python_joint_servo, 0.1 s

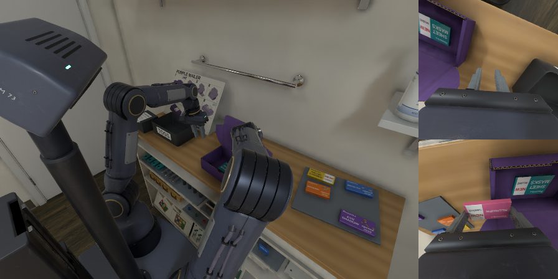R joints -33 21 -3 100 -37 53 49, 486 -66 880, 41 -1 -91, 1 100 0, 94. L joints -43 27 -61 86 13 69 -2, 496 260 886, 14 -11 -98, -27 95 -15, 30. Torso joints 321. Base. Camera -38 -356 1433, 57 59 -58, 70 -71 -3
right.servo_j([-0.582, 0.369, -0.046, 1.749, -0.641, 0.916, 0.850])
right.gripper.move(0.094)
left.servo_j([-0.748, 0.478, -1.069, 1.505, 0.234, 1.202, -0.031])
left.gripper.move(0.030)
torso.move(0.321)
base.move(0.000, 0.000, 0.000)

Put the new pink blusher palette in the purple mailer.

right.servo_j([-0.675, 0.476, -0.030, 1.657, -0.646, 0.968, 0.974])
right.gripper.move(0.084)
